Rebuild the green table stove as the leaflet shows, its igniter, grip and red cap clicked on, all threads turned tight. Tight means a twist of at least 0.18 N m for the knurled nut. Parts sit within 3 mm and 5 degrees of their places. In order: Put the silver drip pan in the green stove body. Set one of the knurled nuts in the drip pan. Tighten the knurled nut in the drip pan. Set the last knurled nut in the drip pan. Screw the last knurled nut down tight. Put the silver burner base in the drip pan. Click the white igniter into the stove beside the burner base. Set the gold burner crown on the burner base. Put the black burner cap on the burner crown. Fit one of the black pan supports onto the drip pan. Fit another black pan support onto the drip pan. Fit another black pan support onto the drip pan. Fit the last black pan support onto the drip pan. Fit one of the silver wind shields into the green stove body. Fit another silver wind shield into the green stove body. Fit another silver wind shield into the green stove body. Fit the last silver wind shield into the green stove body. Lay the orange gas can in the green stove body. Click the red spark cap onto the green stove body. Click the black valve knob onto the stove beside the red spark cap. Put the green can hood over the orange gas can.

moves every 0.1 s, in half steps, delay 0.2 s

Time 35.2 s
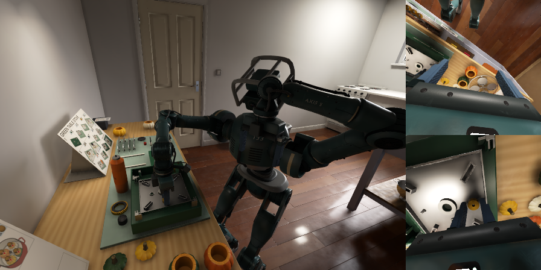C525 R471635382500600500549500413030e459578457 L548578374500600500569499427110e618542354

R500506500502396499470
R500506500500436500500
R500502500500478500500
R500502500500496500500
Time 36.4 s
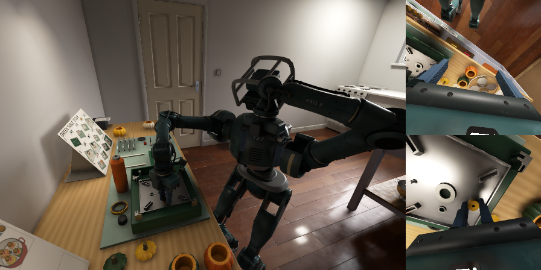C525 R471635382500600500577500436025e459579457 L548578374500600500569499427110e618542354

R500502500498614501500e503484503
R500502500499614498500
R500502500497612499500
R500502500497612499500
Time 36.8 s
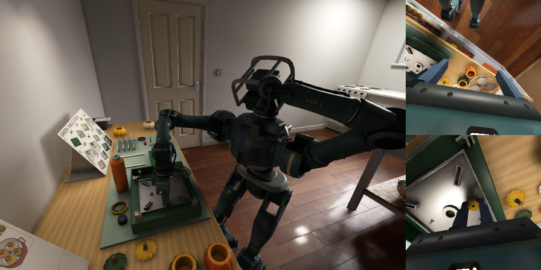C525 R471635382500600500502500400025e460577457 L548578374500600500569499427110e618542354

R500502500499612498500e503486503
R501502502500612500500
R501502502500612500500
R501502502500614500500
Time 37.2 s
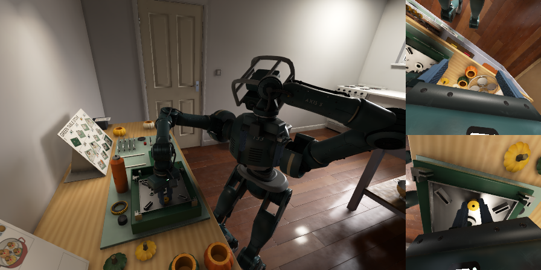C525 R471635382500600500425500433025e461574457 L548578374500600500569499427110e618542354

R501502502500614500500e508480498
R501502502500612500500
R501500502499612498500
R501500502499612498500
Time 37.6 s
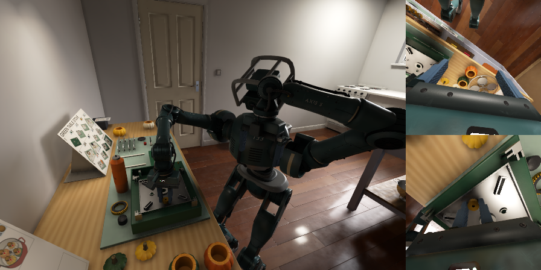C525 R471636382500600500401500514025e462571457 L548578374500600500569499427110e618542354

R501500502499612498500
R503500501499612498500e512478497
R503500501499614498500
R503500501499614498500
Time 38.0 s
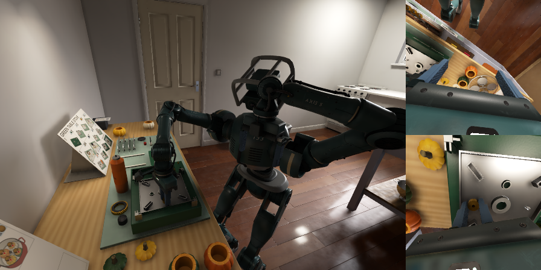C525 R471636382500600500445500584025e463567456 L548578374500600500569499427110e618542354

R502500499499612498500
R502500499497612499500
R502500499498612501500
R502500499500604500510e519476493
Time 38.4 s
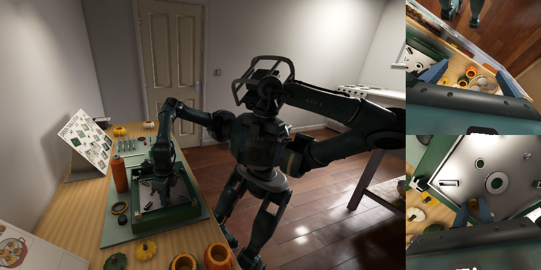C525 R471636382500600500529500596025e466563456 L548578374500600500569499427110e618542354

R502500499499564498506
R502500499498522501500
hold
R498498501500492500500
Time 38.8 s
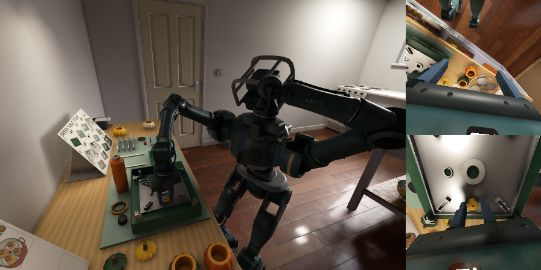C525 R471636382500600500584500555031e469559455 L548578374500600500569499427110e618542354

R500494500500452500500
R500494500500410500500
R500496500503390501500
R497498499501388502500
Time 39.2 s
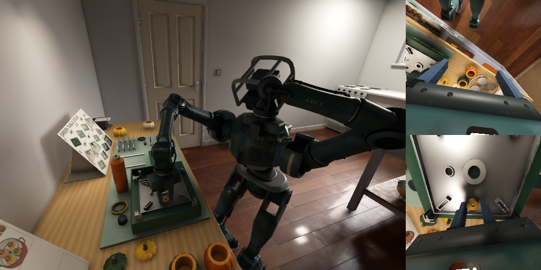C525 R471635382500600499575500566031e469559455 L548578374500600500569499427110e618542354

R500500500501388502500
R501502502501388502500
R500502500500388500500e490516502
R500500500500386500500
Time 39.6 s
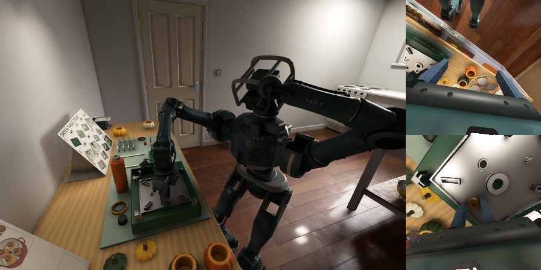C525 R471635382500600500501500600031e465564456 L548578374500600500569499427110e618542354

R500500500501388502500
R500500500501388502500
R500500500500388500500
R498500501500388500500
